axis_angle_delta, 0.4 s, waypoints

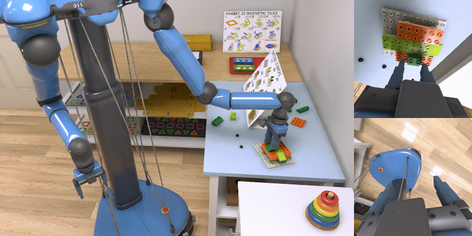R 180 -212 815, 0 0 -100, 0 -100 0, 94. L 437 527 848, -5 -13 -99, 94 -34 0, 39. Base. Camera 1052 -326 1756, -68 42 -60, 55 83 -5

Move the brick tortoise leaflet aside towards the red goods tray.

right position: 0.0 0.0 0.0
left position: -3.6 0.7 2.2; rotation: -0.74 0.67 0.10 0.1; gripper: 7.9
base: 0.0 0.0 0.0
